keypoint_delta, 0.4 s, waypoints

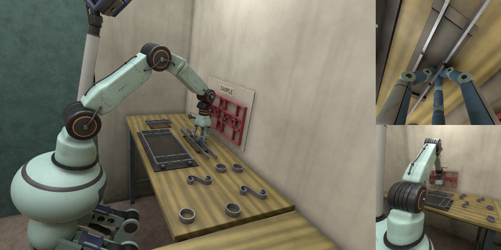R 111 484 1105, 0 100 -1, 93 0 37, 5, tips 0 -14 146, 9 5 146, -6 4 147. Base. Camera 507, 3 34 94, 100 -8 0

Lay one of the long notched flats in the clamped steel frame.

R500497500482500493517500507t500525485i471483475m528483474 B500500500
